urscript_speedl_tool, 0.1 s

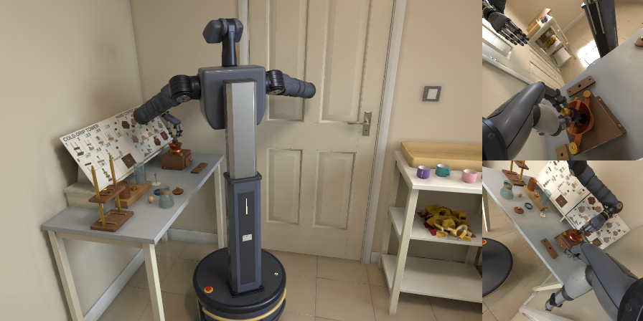R -40 493 1904, 0 100 0, -99 0 -11, 96, tips 15 -12 123, 21 106 124, 4 106 125, -13 107 122, -28 104 102. L -426 586 1957, 0 100 -1, -97 0 23, 16, tips 15 -30 124, 24 -62 125, 5 -60 123, -10 -43 56, -22 -41 51. Base. Camera 1541, -1 36 93, 100 3 0

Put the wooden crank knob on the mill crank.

speedl(in_tool([0.000, 0.000, 0.000, 0.00, 0.00, 0.00]), a=5) # right
rq_move(0) # right
set_thumb([0.000, 0.000, 0.000]) # right
set_index([0.000, 0.000, 0.000]) # right
set_middle([0.000, 0.000, 0.000]) # right
set_ring([0.000, 0.000, 0.000]) # right
set_little([0.000, 0.000, 0.000]) # right
speedl(in_tool([-0.001, 0.000, -0.015, 0.00, 0.00, 0.00]), a=5) # left
rq_move(206) # left
set_thumb([0.000, 0.000, 0.000]) # left
set_index([0.000, 0.000, 0.000]) # left
set_middle([0.005, -0.013, 0.005]) # left
set_ring([0.001, 0.001, 0.021]) # left
set_little([-0.004, 0.010, 0.025]) # left
set_base([0.000, 0.000, 0.00])
